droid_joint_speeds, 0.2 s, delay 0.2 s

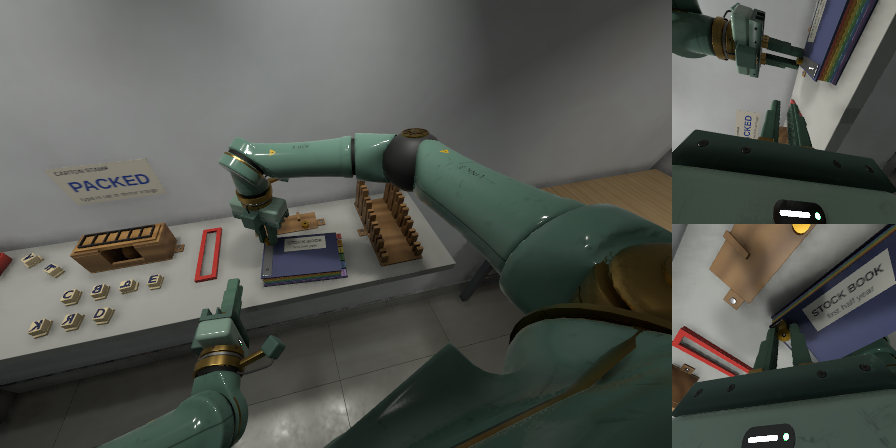R joints 86 23 -90 75 -130 101 73, 555 -128 55, 0 0 -100, -79 -62 0, 18. L joints 55 26 -101 117 111 86 -21, 446 -20 83, 90 -42 -10, -9 4 -100, 12. Torso joints 336. Base. Head -33 46. Camera 134 -45 514, 58 -38 -72, -55 -83 0

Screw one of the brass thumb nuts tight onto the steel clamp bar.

[-0.04, -0.01, 0.06, 0.00, -0.08, 0.06, 0.32, 1.00, 0.00, 0.00, 0.00, 0.00, 0.00, 0.00, 0.00, 0.89, 0.000, 0.000, 0.000, 0.00, 0.00, 0.00]
